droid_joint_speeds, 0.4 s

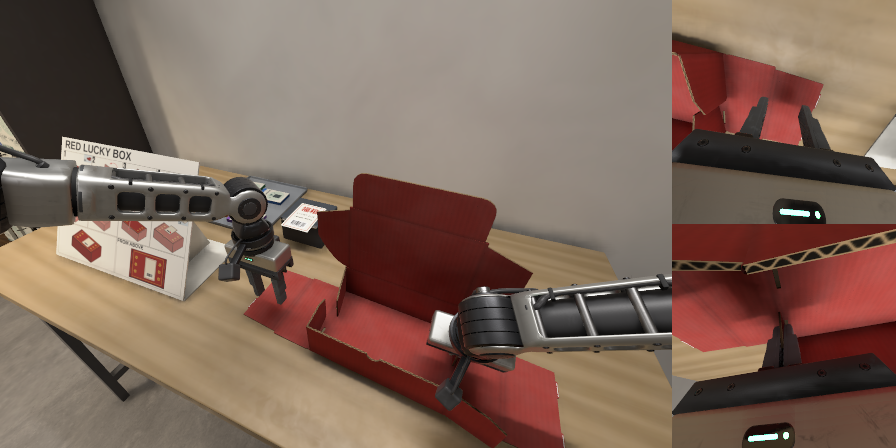R joints 93 26 -125 110 52 -63 109, 448 -111 32, 42 -7 -90, 15 99 0, 2. L joints 92 50 -112 95 94 -67 32, 456 247 65, -2 -8 -100, 19 98 -8, 44. Torso joints 400. Base. Camera 122 23 509, 78 21 -59, 26 -97 0

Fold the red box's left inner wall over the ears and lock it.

[0.00, 0.00, 0.00, 0.00, 0.00, 0.00, 0.00, 1.00, -0.28, -0.26, 0.12, -0.83, 0.19, 0.05, -0.59, 0.60, 0.000, 0.000, 0.000, 0.000]
